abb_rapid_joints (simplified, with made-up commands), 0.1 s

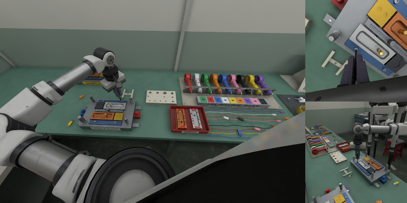R joints -56 96 85 112 82 92 97, 698 -7 117, 0 -1 -100, -44 90 0, 4. Torso joints 600. Base. Head -22 52. Camera 240 -28 584, 57 -23 -79, -38 -93 0
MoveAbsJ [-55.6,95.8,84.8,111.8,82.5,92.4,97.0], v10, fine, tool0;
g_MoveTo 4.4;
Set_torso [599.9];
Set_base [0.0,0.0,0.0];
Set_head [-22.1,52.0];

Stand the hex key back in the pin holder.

MoveAbsJ [-54.9,98.1,81.1,110.8,79.0,95.0,86.6], v200, fine, tool0;
g_MoveTo 0.4;
Set_torso [601.3];
Set_base [-0.1,0.1,0.0];
